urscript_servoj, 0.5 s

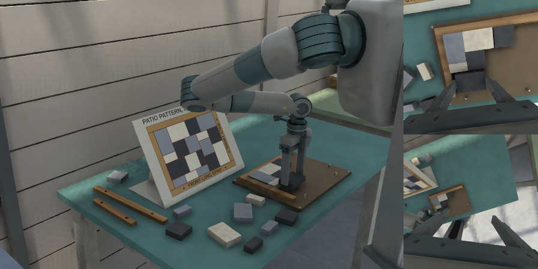R joints 107 38 -84 117 -71 98 -99, 498 -158 1358, 0 0 -100, 0 -100 0, 128. L joints 60 29 -106 128 -129 84 132, 344 87 936, -1 0 -100, 46 -89 0, 86. Torso joints 938. Base. Camera -786 847 1628, 87 -32 -38, -35 -94 1
servoj([1.8671, 0.6699, -1.4703, 2.0446, -1.2327, 1.7133, -1.7308]) # right
rq_move(0) # right
servoj([1.0449, 0.4980, -1.8444, 2.2317, -2.2562, 1.4695, 2.3086]) # left
rq_move(84) # left
set_torso([0.938])
set_base([0.000, 0.000, 0.0000])

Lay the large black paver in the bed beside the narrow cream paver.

servoj([1.0141, 0.5051, -1.8526, 2.1857, -2.2852, 1.4336, 2.2777]) # left
rq_move(104) # left
set_base([0.000, 0.000, 0.0002])
